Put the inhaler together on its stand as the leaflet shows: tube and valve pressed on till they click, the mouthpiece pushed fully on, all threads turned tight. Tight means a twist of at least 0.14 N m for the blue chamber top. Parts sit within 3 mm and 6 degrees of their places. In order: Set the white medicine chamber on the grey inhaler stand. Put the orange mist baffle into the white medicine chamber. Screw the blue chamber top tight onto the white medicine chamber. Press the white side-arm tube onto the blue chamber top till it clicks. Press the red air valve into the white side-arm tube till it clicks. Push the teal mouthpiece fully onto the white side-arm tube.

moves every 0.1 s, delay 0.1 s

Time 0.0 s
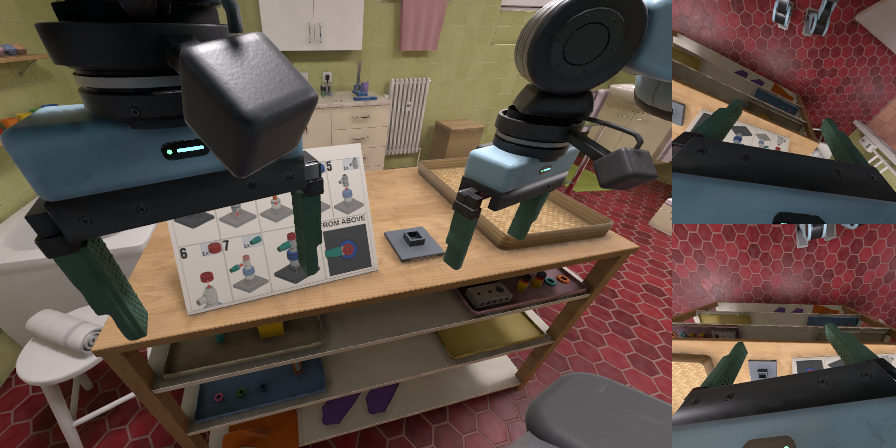C535 R547559317500600501412500453110e617503285 L480542282500600500412500453110e415503244 E472535

hold
L492499497
L480498493
L466497488
L454497485
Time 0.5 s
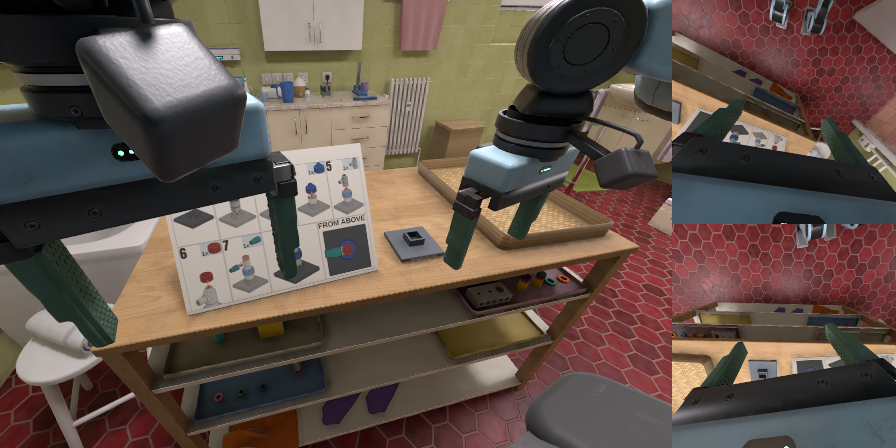C535 R547559317500600501412500453110e617503285 L474541280500600500412500453110e411503242 E472535

L448496483e461506470
L448496482e463507467
L448496482e465510467
L447496482e468513468
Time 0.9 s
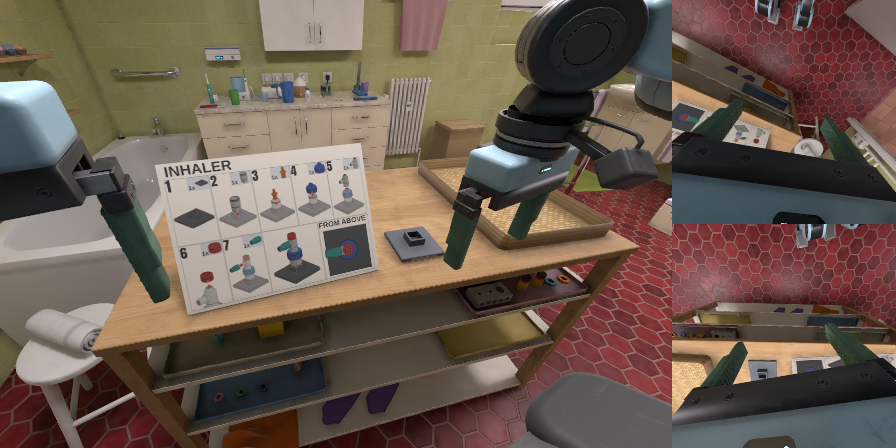C535 R547559317500600501412500453110e617503285 L449539272500600501412501453110e391508226 E472535

L448495482e471513466
L449496483e475513466
L456496485e481511472
L468497489e487509480
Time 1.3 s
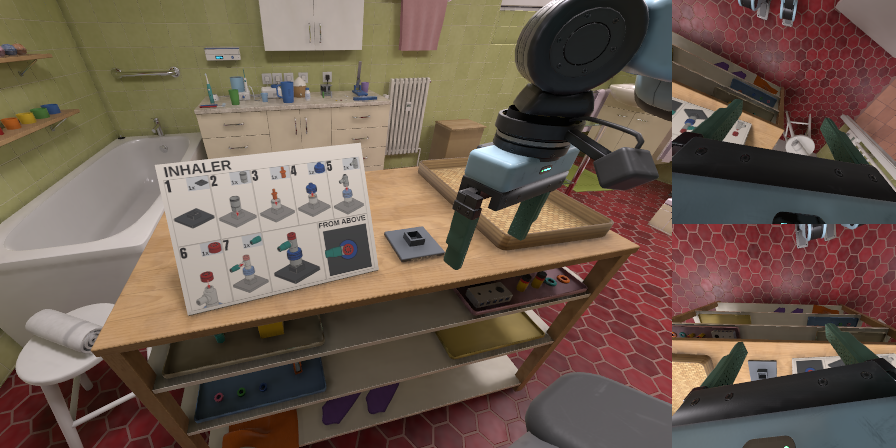C535 R547559317500600501412500453110e617503285 L430537265501600501412501453110e382512215 E472535

L481499494e493505488
L493500498
hold
hold
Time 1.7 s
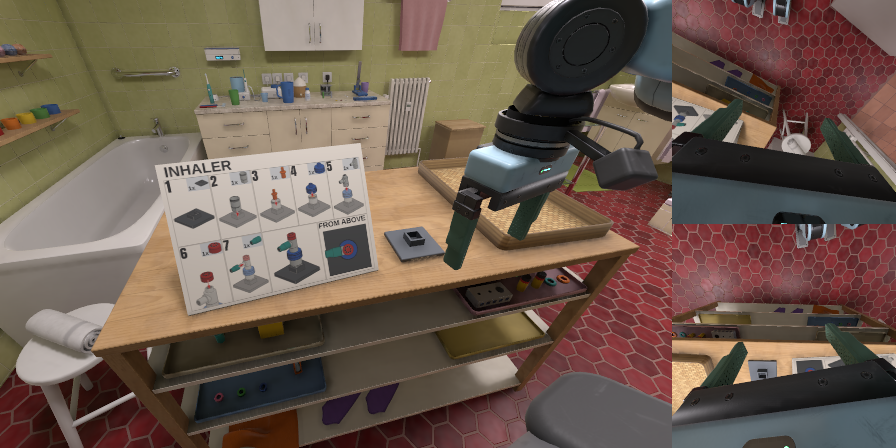C535 R547559317500600501412500453110e617503285 L423537263500600501412501453110e378515208 E472535

hold
hold
B500498500
B501496499
B501495498
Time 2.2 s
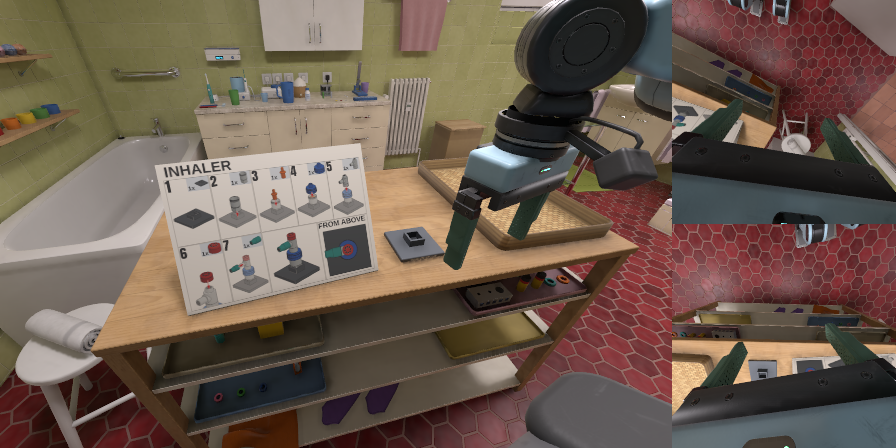C535 R547559317500600501412500453110e617503285 L423537263500600501412500453110e378515209 E472535

B501493498
B501491498
B502490498
B502488497
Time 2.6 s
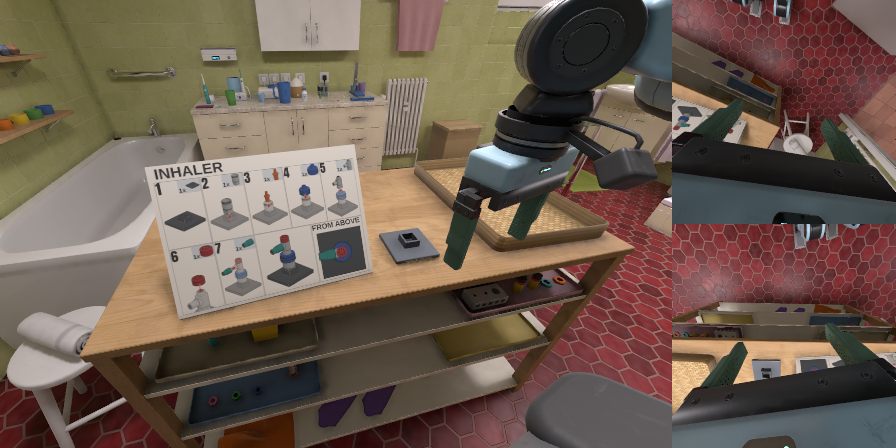C535 R547559317500600501412500453110e616503285 L423537263500600501412500453110e378515208 E472535

B502486496
B502485496
B503484496
B503482495
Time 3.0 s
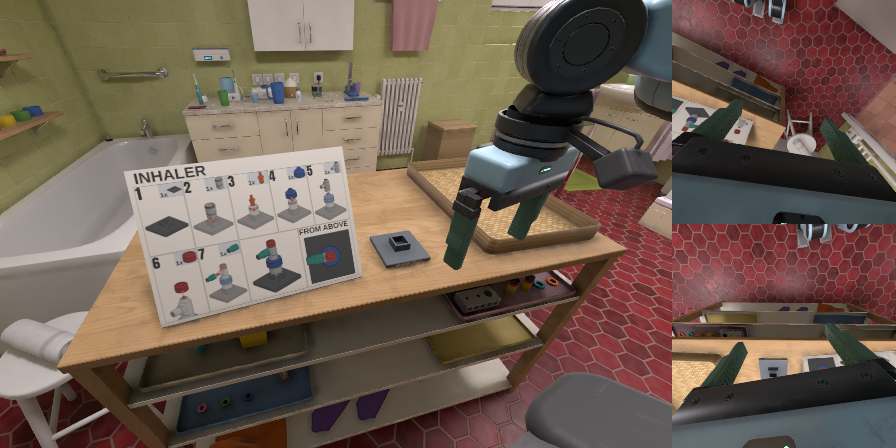C535 R547559317500600501412500453110e616503285 L423537263500600501412500453110e377515208 E472535

B503480495
B503478495
B504477494
B504476493
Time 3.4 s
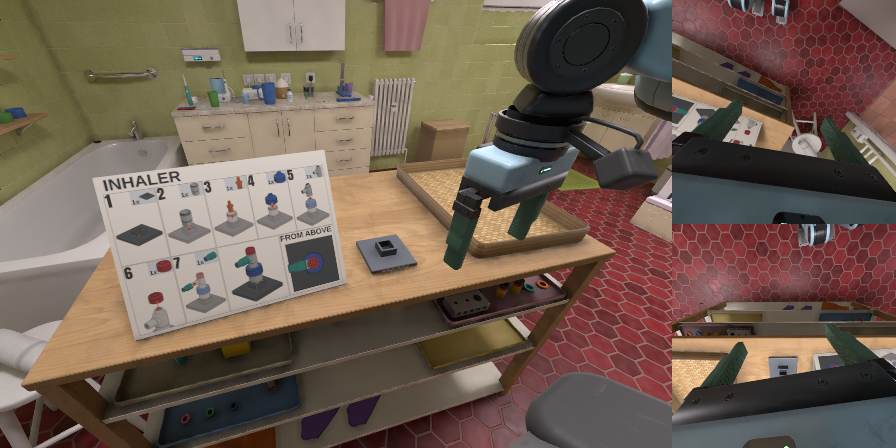C535 R547559317500600501412500453110e616503284 L423537263500600501412500453110e377515208 E472535

B504475493
B504473493
B504471493
B505470493
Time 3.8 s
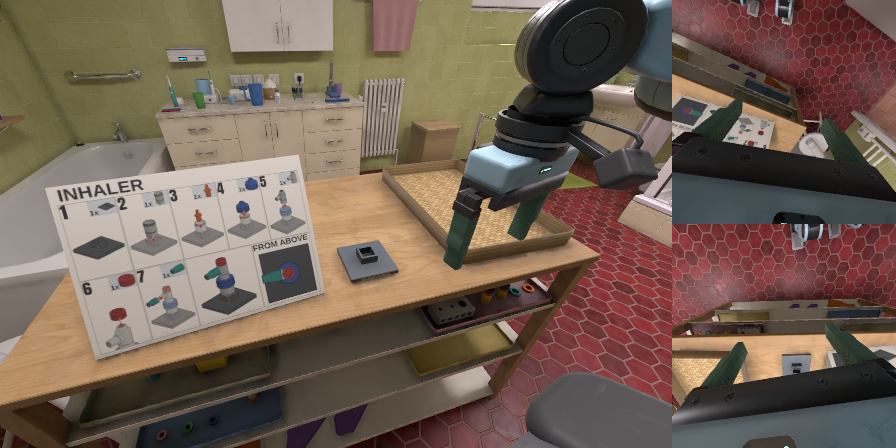C535 R547559317500600501412500453110e615503284 L423537263500600501412500453110e377515207 E472535

B505470492
B505469492
B505467492
B505466491
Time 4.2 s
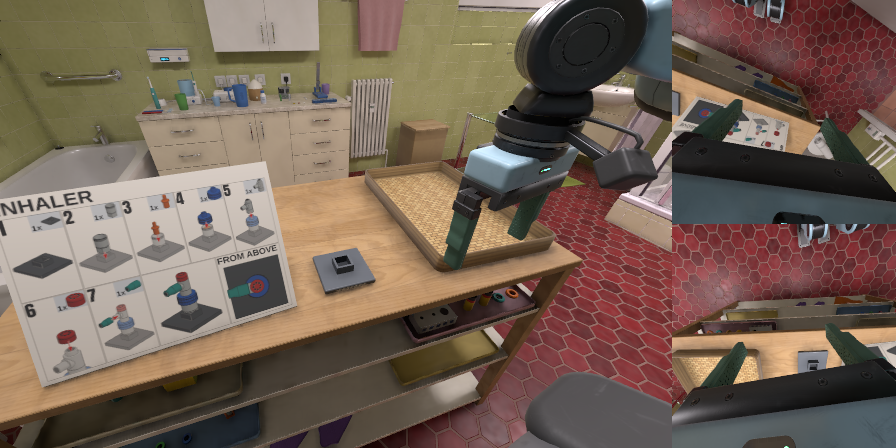C535 R547559317500600501412500453110e615503284 L423537263500600501412500453110e377515207 E472535

B505465491
B506464491
B506463491
B506463490
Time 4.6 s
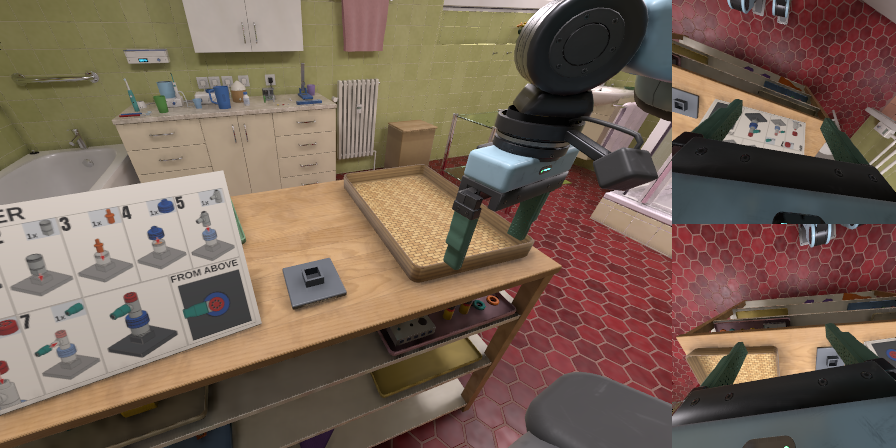C535 R547559317500600501412500453110e617503285 L423537263500600501412500453110e378515209 E472535

B506462490
B506462490
B506461490
B506460490
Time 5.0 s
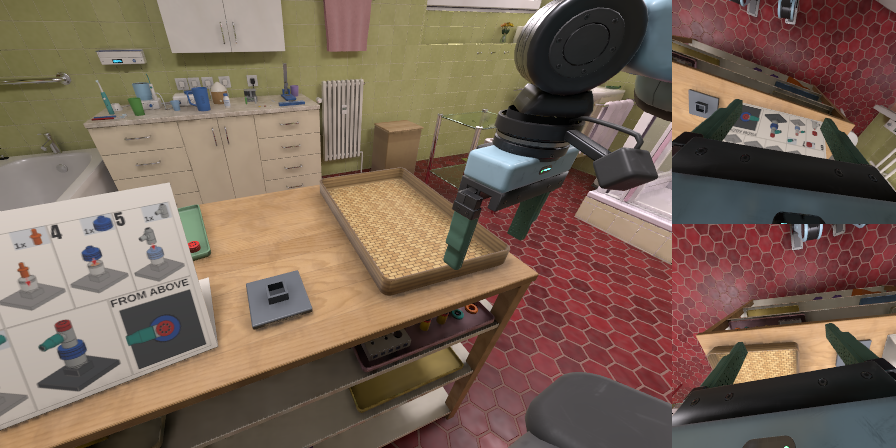C535 R547559317500600501412500453110e615503284 L423537263500600500412500453110e376515207 E472535

B506460490
B506460490
B506460489
B506459489
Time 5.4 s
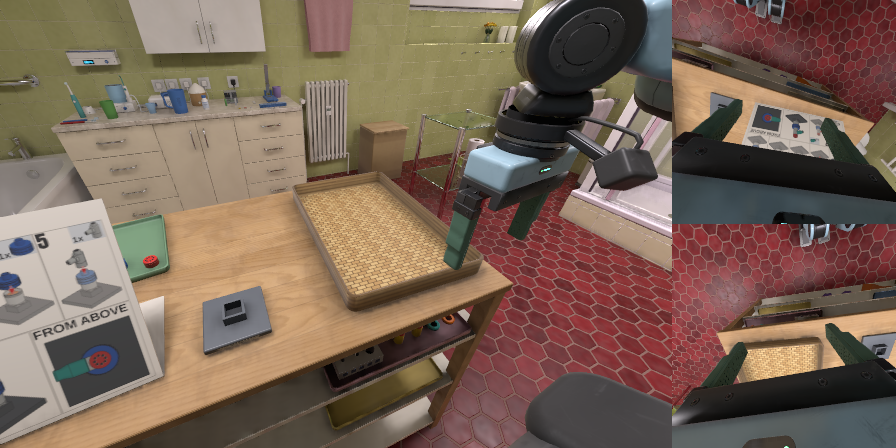C535 R547559317500600501412500453110e615503284 L423537263500600500412500453110e376515207 E472535

B506459490
B506459490
B506459489
B507459489
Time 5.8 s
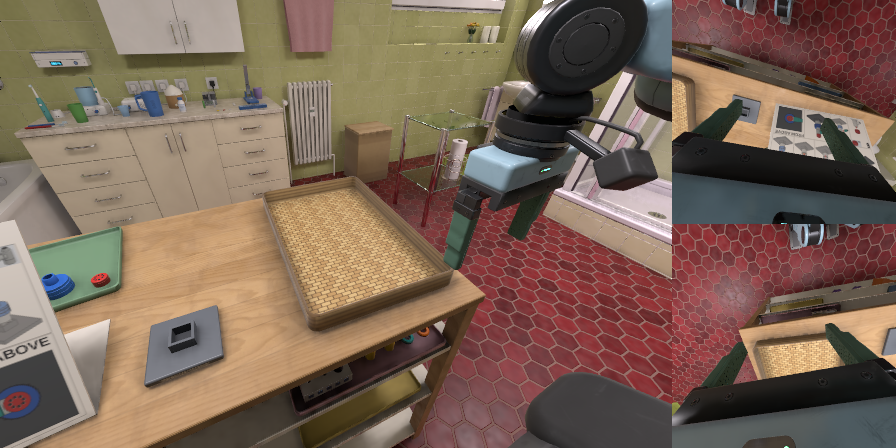C535 R547559317500600501412500453110e615503284 L423537263500600500412500453110e376515207 E472535

B507460490
B506460490
B506460490
B506460490
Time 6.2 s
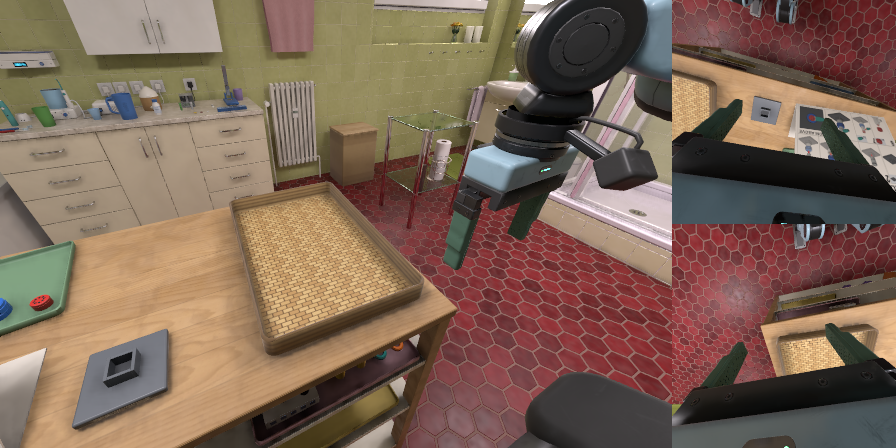C535 R547559317500600501412500453110e615503284 L423537263500600500412500453110e376515207 E472535

B506461490
B506461490
B506462490
B506462490
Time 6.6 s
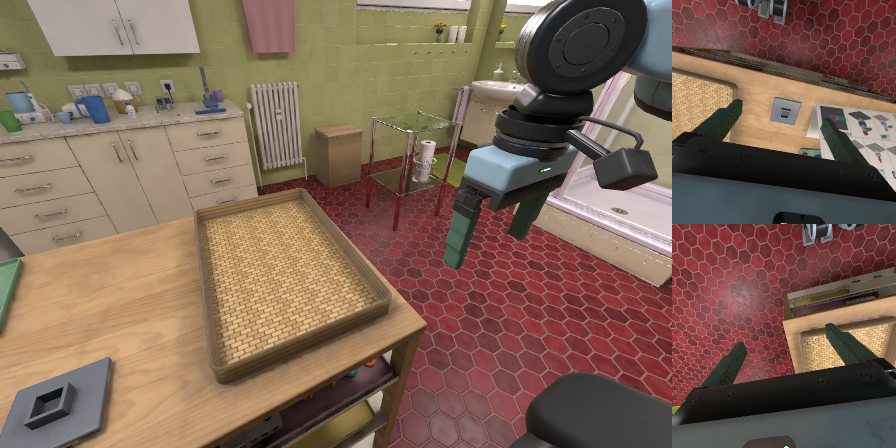C535 R547559317500600501412500453110e615503284 L423537263500600500412500453110e376515207 E472535

B505463490
B505464491
B505465491
B506466491
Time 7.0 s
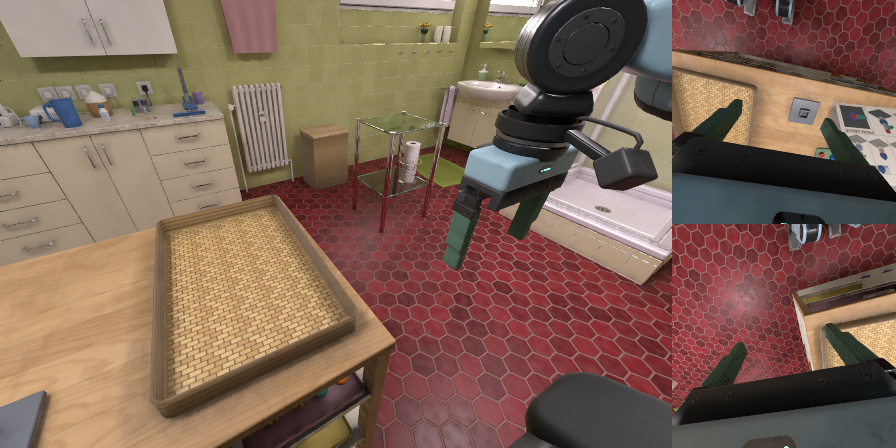C535 R547559317500600501412500453110e617503285 L423537263500600500412500453110e378515209 E472535

B506467492
B505468492
B504469492
B504470492
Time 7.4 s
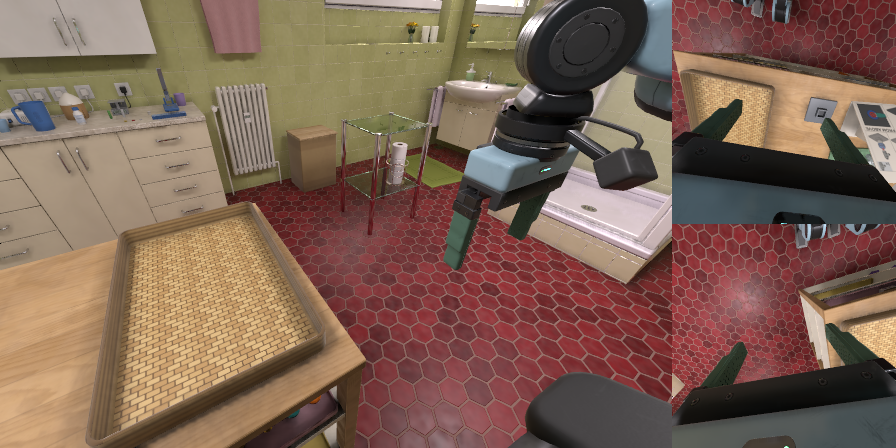C535 R547559317500600501412500453110e615503284 L423537263500600500412500453110e377515207 E472535

B505472493
B505473493
B504474493
B504475494
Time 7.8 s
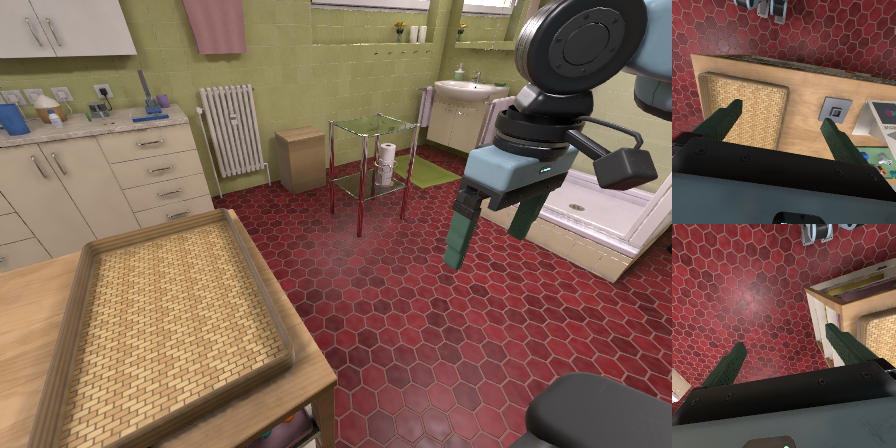C535 R547559317500600501412500453110e616503284 L423537263500600500412500453110e377515207 E472535

B504477494
B503478494
B503480495
B503481496
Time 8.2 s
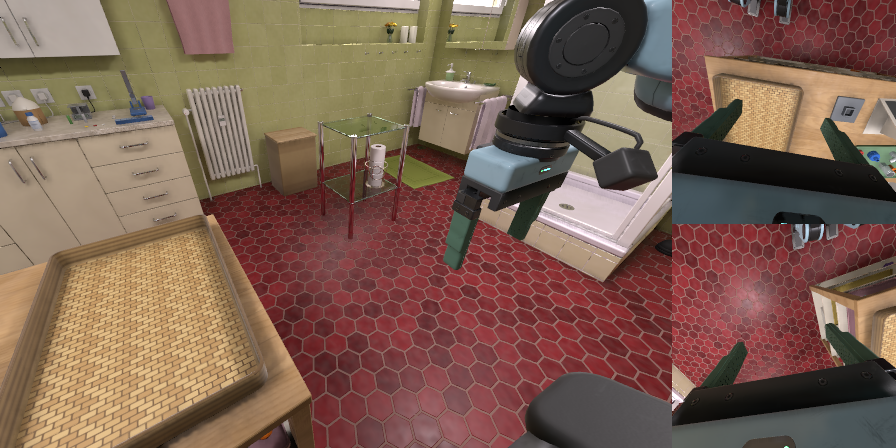C535 R547559317500600501412500453110e616503284 L423537263500600500412500453110e377515208 E472535

B503483496
B502484496
B502486496
B502487496
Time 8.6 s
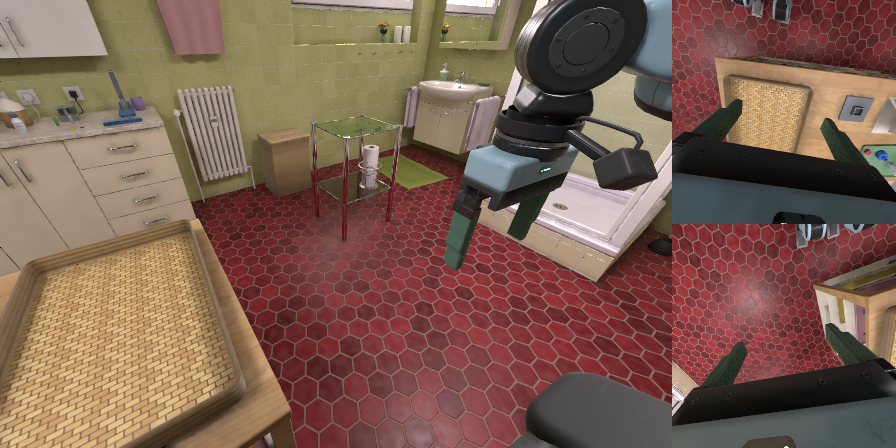C535 R547559317500600501412500453110e616503285 L423537263500600500412500453110e377515208 E472535

B502489497
B502491498
B501493498
B501494498
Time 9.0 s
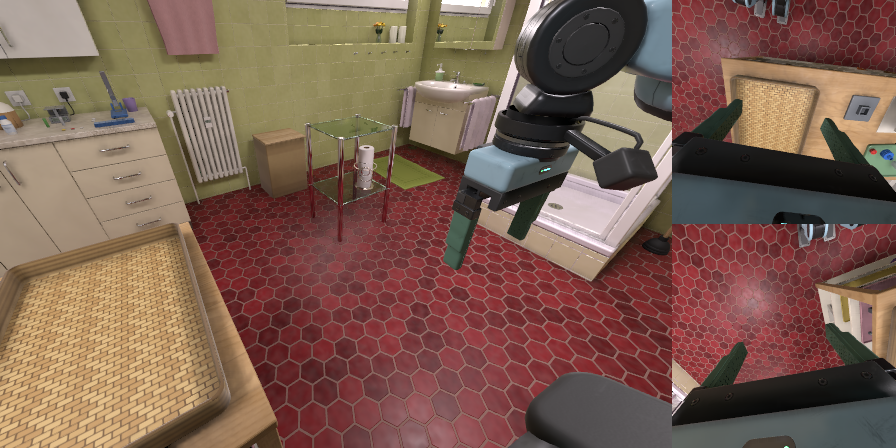C535 R547559317500600501412500453110e616503285 L423537263500600500412500453110e378515208 E472535

B501496499
hold
hold
hold
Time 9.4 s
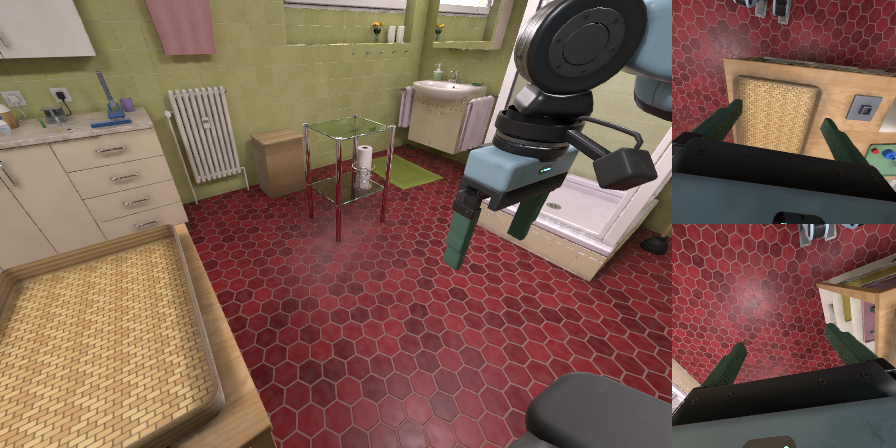C535 R547559317500600501412500453110e617503285 L423537263500600500412500453110e378515208 E472535

hold
hold
hold
hold
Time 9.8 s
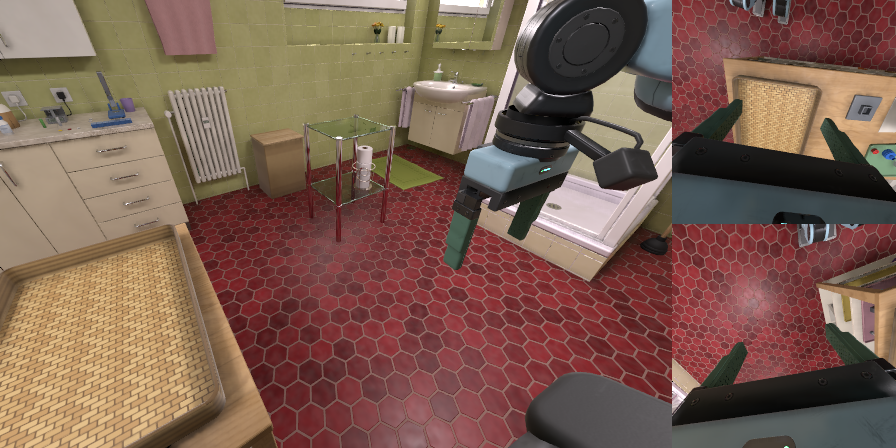C535 R547559317500600501412500453110e617503285 L423537263500600500412500453110e378515209 E472535

hold
E511500
E534499
E566498
E598496
